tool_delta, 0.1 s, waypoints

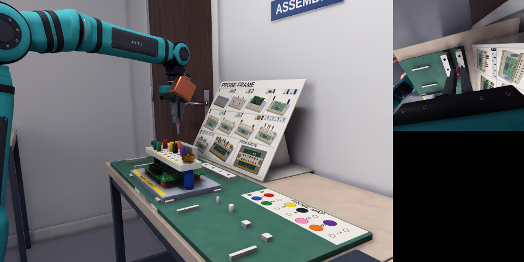R -71 127 1072, 1 100 0, 89 -1 47, 11. Camera 265, -1 16 99, 100 3 0

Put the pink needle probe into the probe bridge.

R382436472501500499489
